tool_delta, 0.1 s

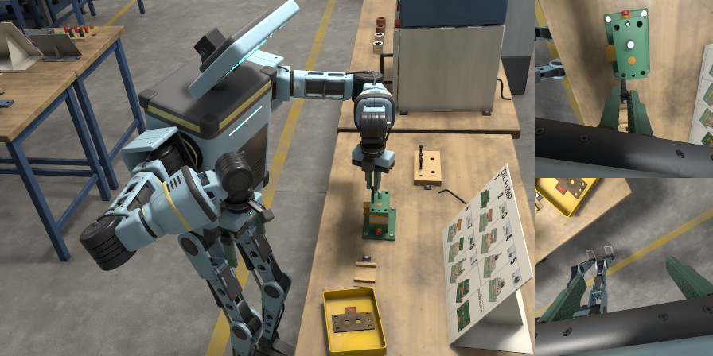R -148 875 943, 0 100 0, -52 0 -85, 110. L 196 1007 1294, 0 100 0, 84 0 -54, 12. Base. Camera 1196, -7 59 81, 99 11 0

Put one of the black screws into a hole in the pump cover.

R500499500 L499500503500500500488 B500500500
